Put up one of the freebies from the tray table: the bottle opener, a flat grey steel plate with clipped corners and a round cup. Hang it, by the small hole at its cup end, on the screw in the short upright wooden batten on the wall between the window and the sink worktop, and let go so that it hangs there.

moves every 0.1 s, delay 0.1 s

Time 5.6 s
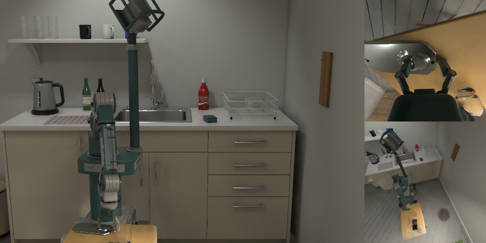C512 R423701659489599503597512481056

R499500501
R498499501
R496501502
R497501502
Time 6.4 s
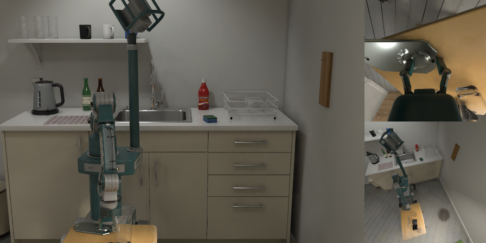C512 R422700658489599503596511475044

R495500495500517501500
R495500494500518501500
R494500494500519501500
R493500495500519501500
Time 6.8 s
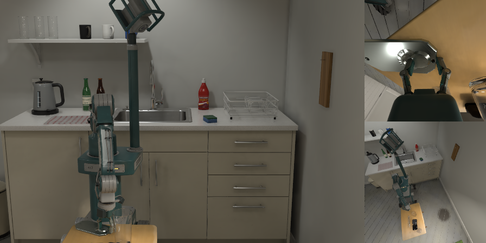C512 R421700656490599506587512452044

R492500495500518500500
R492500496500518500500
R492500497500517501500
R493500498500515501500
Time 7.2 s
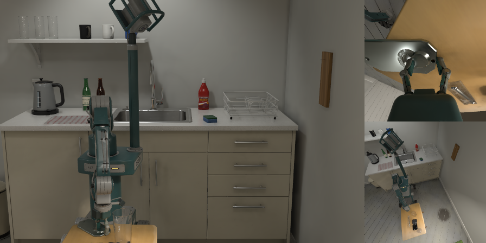C512 R418700653492599508571511430044

R495500498500511500500
R496500499500509500500
R496500500501506501500
hold
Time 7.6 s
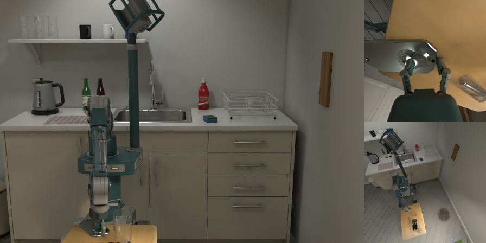C512 R417700652493599509559511420044

hold
R499498501500500500500
hold
hold
hold
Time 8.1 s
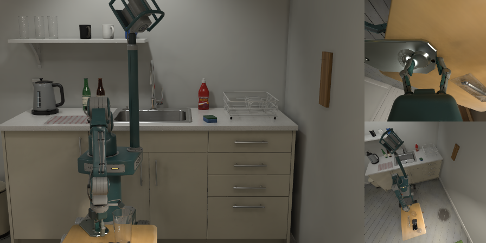C512 R416700652493599509558511419044

hold
R500498501500500500512
hold
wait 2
R499495500
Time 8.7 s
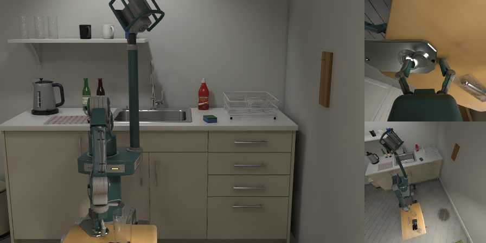C512 R416700652493599509558511419056

R499486500
R497476500
R494469498498500501500
R486471493493499501500
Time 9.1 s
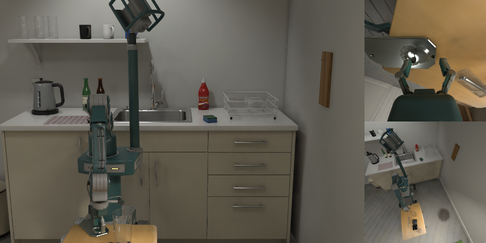C512 R416695652493599509558511419056

R474482487488498501500
R466493484484498501500
R464497482482498501500
R466497484481497501500
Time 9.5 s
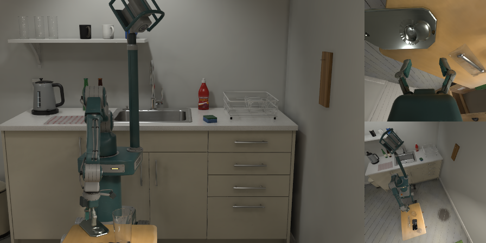C512 R406688647492599493560499420056

R468496485481496500500
R470495487481495499500
R473493490482495499500
R476491493482495497500
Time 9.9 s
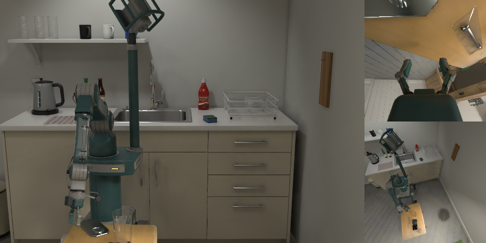C512 R393687640493594466564478427056

R479490496482494496500
R481490499483493496500
R485491503483493495500
R489493509484492493500
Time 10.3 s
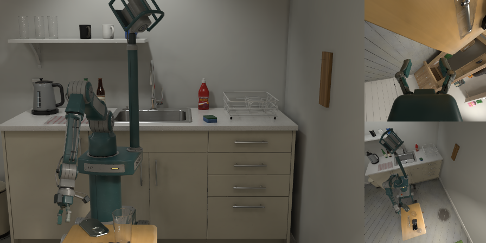C512 R384684637502582442568457441056

R492495514485492491500
R495497519486492490500
R499501524488492488500
R502504529489493486500
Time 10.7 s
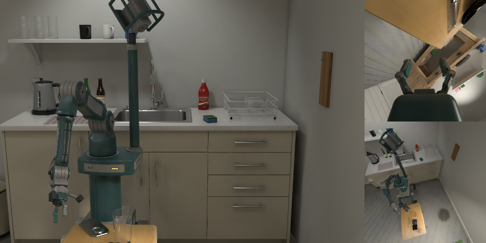C512 R380682643519566427567437461056

R505506534490493485500
R508508538492494484500
R510512541495495483500
R511513543496496482500
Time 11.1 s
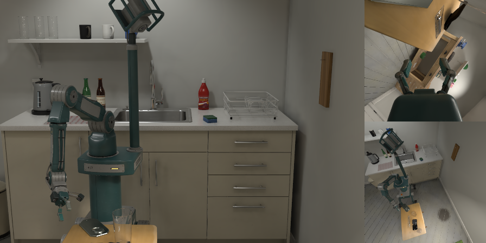C512 R382685657539549422554419477056

R512510542497497482500
R511507538497498483500
R509504533497499484500
R508501528498500486500
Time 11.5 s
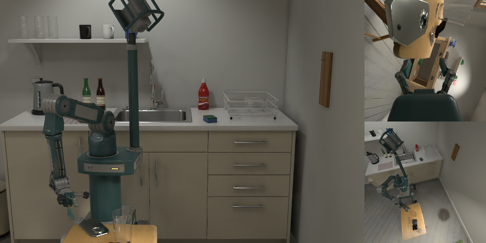C512 R387689674553533422532407483056

R507499523498500489500
R505498519498500491500
R503498515499500492500
R502498510499500495500
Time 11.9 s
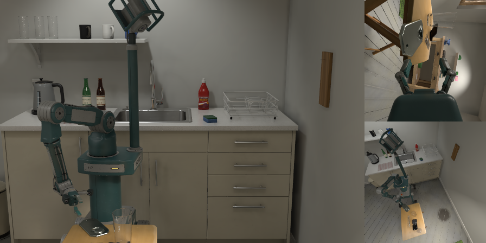C512 R390689684557521421516402486056

hold
R500498501500500499500
hold
hold
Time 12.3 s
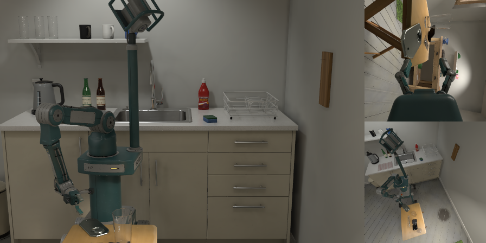C512 R391689687558518421511402486056

R502504500498500499500
R503511500496500498500
R505516499495501497500
R506518498494501495500
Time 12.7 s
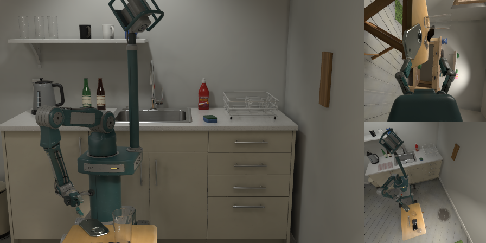C512 R391691686558515420509401488056

R509519495493501495500
R510518492493501496500
R511513489495501497500
R510507489498501498500
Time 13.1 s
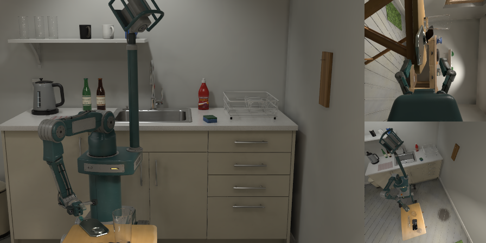C512 R395700684558503419502400498056

R509503490
R506501492
R503499495499500500500
hold
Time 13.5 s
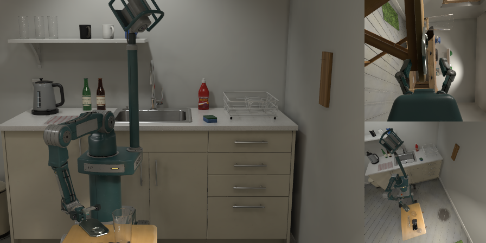C512 R398703679557500418500400500056

hold
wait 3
R499497501
hold
R500498501
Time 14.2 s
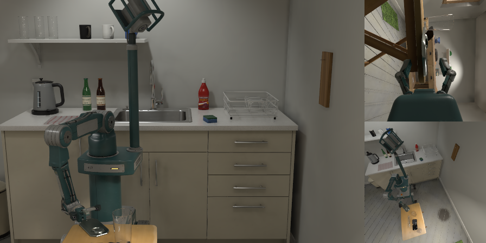C512 R399702679557500418500400500056

hold
hold
R500498501500500500460
R500498501500500500460
R500499500500500500460
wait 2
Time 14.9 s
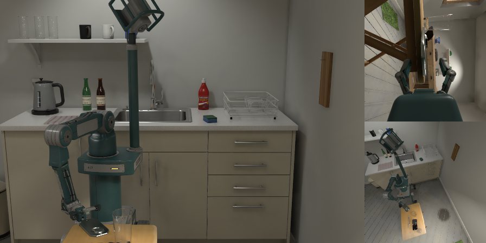C512 R399702679557500418500400500053

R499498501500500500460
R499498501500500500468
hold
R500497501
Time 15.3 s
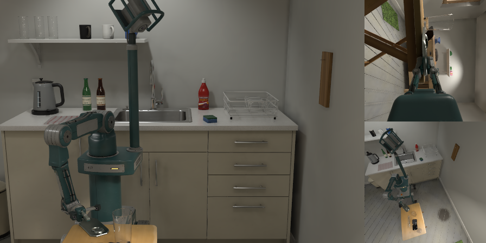C512 R398702679557500418500400500005

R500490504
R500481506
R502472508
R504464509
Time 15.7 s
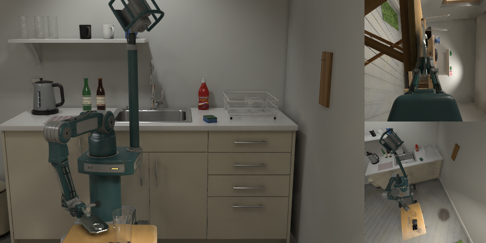C512 R399697680557501418501400500006

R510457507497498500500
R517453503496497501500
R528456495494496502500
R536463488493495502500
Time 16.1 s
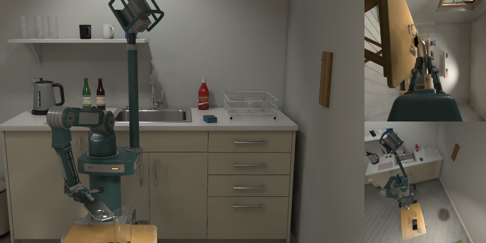C512 R404679682559499419502400503010

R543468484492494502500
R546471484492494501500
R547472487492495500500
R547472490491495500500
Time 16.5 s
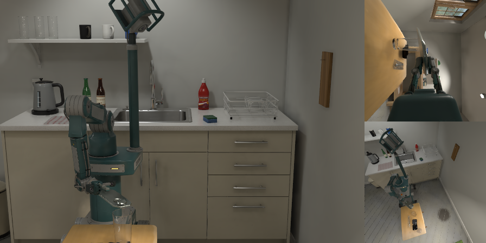C512 R423666676566492425504401514010

R547471493491495499500
R548470496492494499500
R547470500493494498500
R547470503493495497500
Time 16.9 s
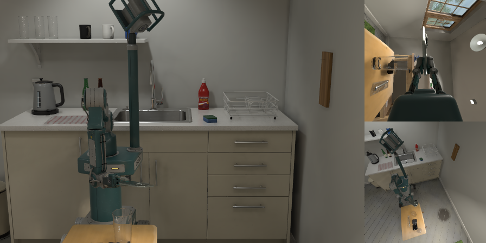C512 R444654673572483432502403526005

R546469507493495497500
R546469510493495496500
R545468512493495496500
R544468514494495495500
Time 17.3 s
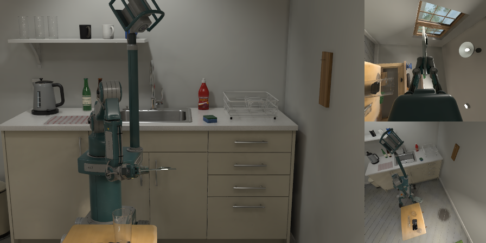C512 R465642676575474440495406535005

R543468517494495495500
R542468520494495495500
R540468523495495494500
R539467525495495493500
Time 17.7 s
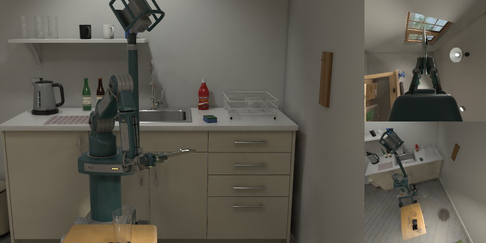C512 R483629683577464448486410542005

R538468527496495493500
R537467529496495493500
R535467532496495493500
R533467534497494493500
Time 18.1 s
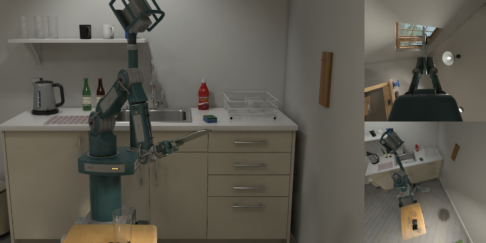C512 R500616695576453455474415545005

R530468535497494493500
R528468536497495492500
R527467539498495492500
R525467540499494492500
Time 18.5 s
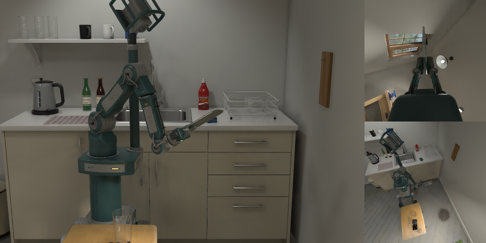C512 R513603710574444463462420546005

R522467541499494492500
R519467543500494492500
R517468544500494491500
R515468545500494491500
